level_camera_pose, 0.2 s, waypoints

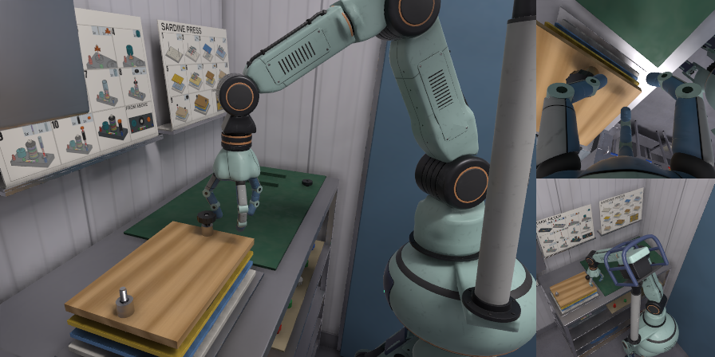R -56 332 643, 0 100 0, 97 0 -23, 64, tips 0 -38 146, 36 20 147, -36 21 147. Base. Camera 1381, 1 36 93, 100 -4 0
R486583411500600500597500477064t500500500i500500500m500500500 B500500500

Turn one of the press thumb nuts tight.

R481583403499600500598500479065t500497500 B499500500
